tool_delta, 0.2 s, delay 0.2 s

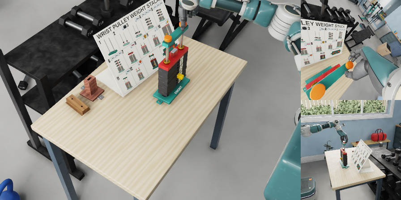R 128 782 1102, 0 100 0, 9 0 100, 40, tips 15 19 125, 24 74 125, 6 74 125, -10 40 66, -21 39 59. Base. Camera 1108, 0 75 67, 100 0 0

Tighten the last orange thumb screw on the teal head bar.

R500500500500500500481t501516497i499491499m500491498r500500498l500500500 B500500500
